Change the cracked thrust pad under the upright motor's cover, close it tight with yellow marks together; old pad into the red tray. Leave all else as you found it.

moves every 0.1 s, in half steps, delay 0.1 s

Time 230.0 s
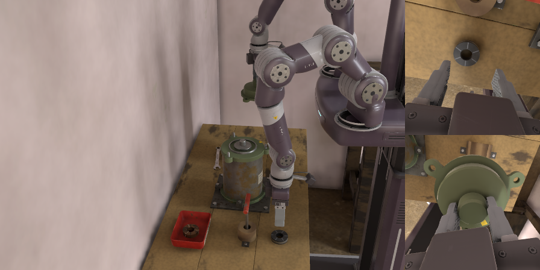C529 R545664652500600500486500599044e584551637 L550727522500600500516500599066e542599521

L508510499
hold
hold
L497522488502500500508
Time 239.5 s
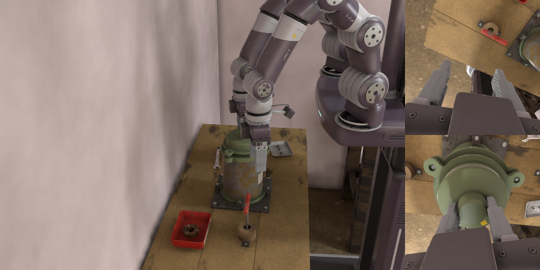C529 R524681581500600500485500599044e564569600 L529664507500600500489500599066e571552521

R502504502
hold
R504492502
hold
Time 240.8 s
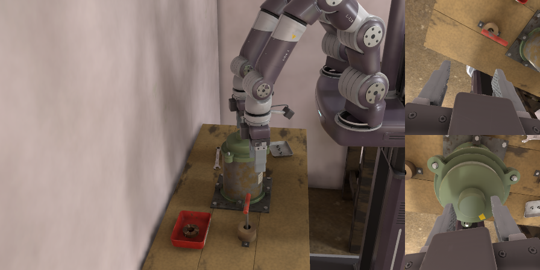C529 R525677582500600500483500599056e565568601 L529664507500600500489500599066e570552521

R540468571500466500500
R548484586500458500500
R550504590500452500500
R550526588502450498500
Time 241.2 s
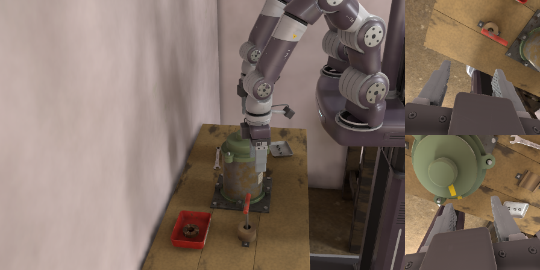C529 R533672597499600499457501590056e572559610 L529664507500600500489500599066e570552521

R547546582502452498500
R545558576502452500500
R540564573502458500500
R540568571500468500500e455538538 Le502500500
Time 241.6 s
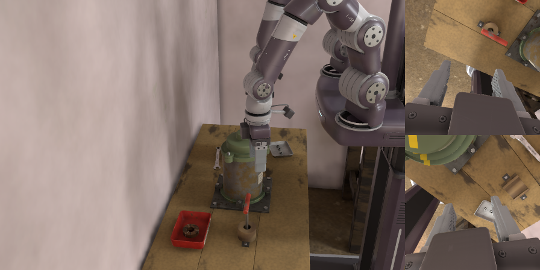C529 R542683615500600499428500569056e571560618 L529664507500600500489500599066e570552521

R542572569500478500500
R540570569502488502500
R540570569502486502500e453560558 Le500502500
R542570567500472500500e456566570 L504498502
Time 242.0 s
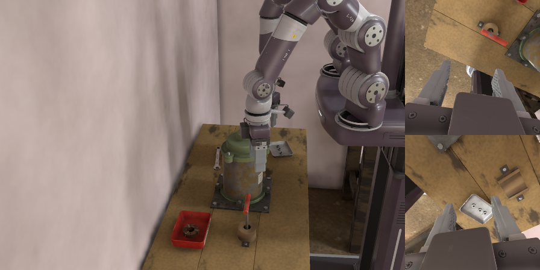C529 R550699630500600500418500558056e562571628 L529664507500600500489500599066e570552521

R540572567500462500500e469572579
R540572567500458502500 Le498498498
R540570567502456502500
R538572567502454502500
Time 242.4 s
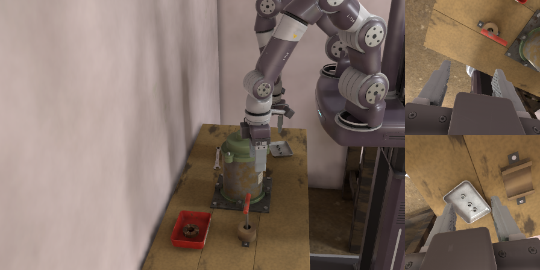C529 R559714645500600499405501532056e554586645 L529664507500600500489500599066e571552521

R538568563502458500500
R535562557502462500500
R528552548502468502500
R521538536502476502500
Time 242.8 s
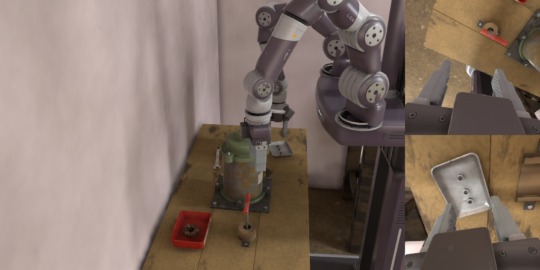C529 R566729659500600499400500502056e557601663 L529664507500600500489500599066e571552521

R516524523502484500500
hold
hold
hold
